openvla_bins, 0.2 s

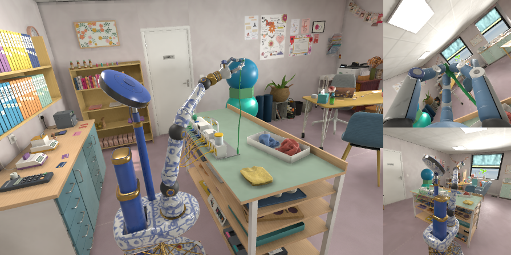R 290 -379 1206, 86 -50 6, 49 87 9, 12, tips 0 -12 145, 13 6 145, -14 6 146. Base. Camera 1660, -8 -93 -36

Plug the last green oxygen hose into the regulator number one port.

128 128 128 128 128 128 0 128 128 128 128 128 128 128 128 128 127 128 128
